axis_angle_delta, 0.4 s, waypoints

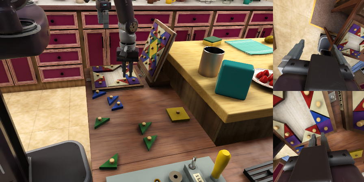R 447 -89 65, 1 0 -100, 92 -40 1, 18. L 450 283 196, 1 0 -100, 0 -100 0, 94. Base. Camera 132 -820 502, 37 74 -55, 91 -42 5

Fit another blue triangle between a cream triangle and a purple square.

right position: -8.7 -12.8 -0.8; rotation: 0.01 0.01 -1.00 28.4; gripper: 2.6
left position: 0.0 -0.1 0.0
base: 0.0 0.0 0.0
